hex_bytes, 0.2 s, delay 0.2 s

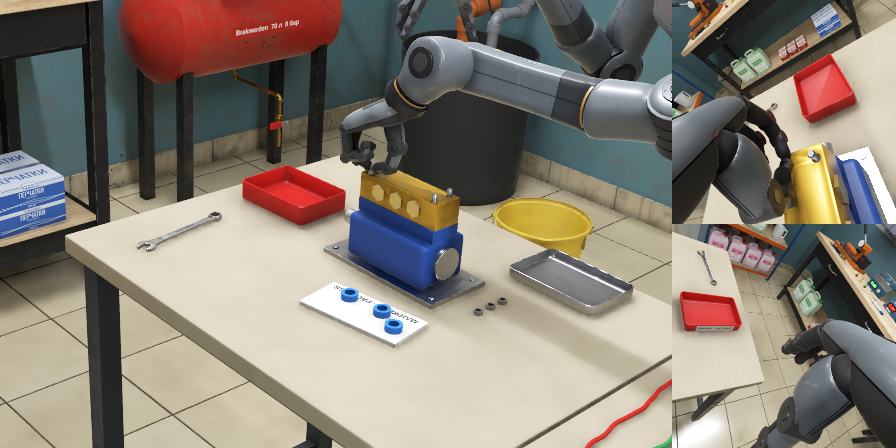R 207 525 1915, 0 100 0, -100 0 3, 96, tips 17 -13 122, 29 106 123, 6 107 125, -18 107 121. L 86 646 1555, 2 100 0, 86 -2 -51, 1, tips 17 -33 107, 25 -57 109, 6 -44 71, -13 -41 63. Base. Camera 787, 2 43 90, 100 -5 0

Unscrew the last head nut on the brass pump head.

8008008008008008000008008008008008008008008008008008008008038097FC8027F4477FC67F483380E8007C181D8008008127FF7FF812800800800
